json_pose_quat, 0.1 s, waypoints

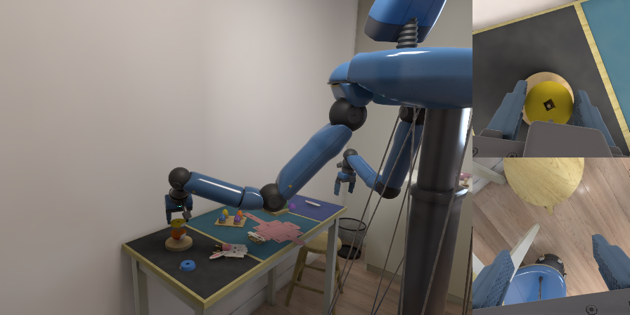R 488 -365 32, 14 -3 -99, -18 -98 1, 94. L 487 645 104, 50 -13 -86, -26 -97 0, 57. Base. Camera -504 1023 554, 82 -54 -20, -55 -84 0
{"right": {"position": [0.488, -0.365, 0.032], "rotation": [0.010, 0.994, -0.088, 0.071], "gripper": 0.094}, "left": {"position": [0.487, 0.645, 0.104], "rotation": [0.035, 0.955, -0.127, 0.266], "gripper": 0.057}, "base": [0.000, 0.000, 0.000]}

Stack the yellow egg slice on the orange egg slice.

{"left": {"position": [0.487, 0.645, 0.081], "rotation": [0.033, 0.956, -0.124, 0.262], "gripper": 0.053}}
